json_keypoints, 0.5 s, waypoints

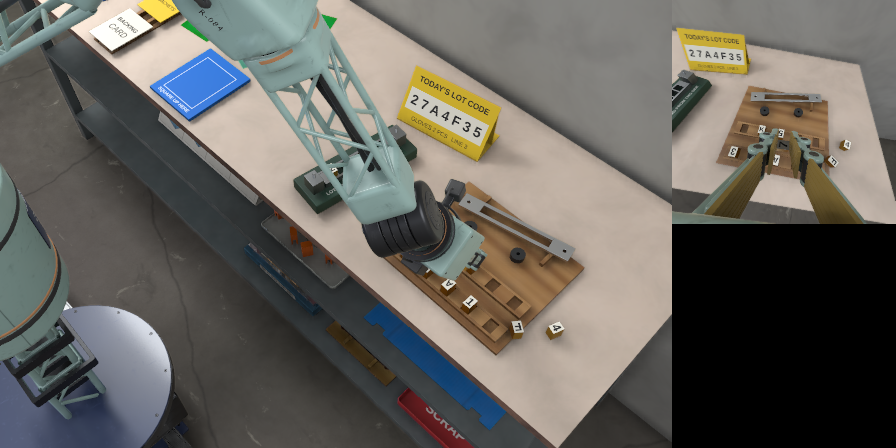R 653 -638 952, 55 2 -84, 6 -100 2, 21. Base. Camera 67 -990 1986, 37 44 -82, 74 -67 -3
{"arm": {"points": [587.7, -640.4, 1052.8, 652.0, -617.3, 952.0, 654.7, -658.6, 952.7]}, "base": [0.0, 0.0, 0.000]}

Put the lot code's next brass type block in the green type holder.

{"arm": {"points": [595.7, -431.4, 1053.3, 661.5, -416.9, 952.6, 659.9, -450.9, 952.4]}}
